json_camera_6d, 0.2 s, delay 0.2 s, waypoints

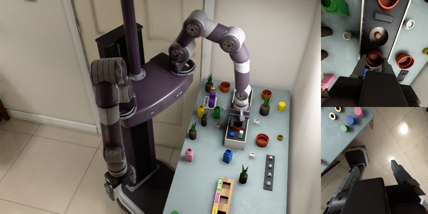R -147 312 1332, 5 70 71, -71 52 -47, 94. L 390 87 1746, 6 71 70, 96 15 -23, 46. Base. Camera 2210, -5 -70 -71
{"right": {"position": [-0.147, 0.312, 1.332], "rotation": [0.699, 0.485, -0.526, -0.714, 0.520, -0.469], "gripper": 0.094}, "left": {"position": [0.390, 0.087, 1.746], "rotation": [0.271, -0.688, 0.673, 0.961, 0.153, -0.230], "gripper": 0.046}, "base": [0.000, 0.000, 0.000]}

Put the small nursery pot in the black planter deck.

{"right": {"position": [-0.147, 0.312, 1.332], "rotation": [0.699, 0.484, -0.527, -0.714, 0.520, -0.470], "gripper": 0.094}, "left": {"position": [0.390, 0.094, 1.752], "rotation": [0.275, -0.687, 0.673, 0.960, 0.158, -0.230], "gripper": 0.043}, "base": [0.000, 0.000, 0.000]}
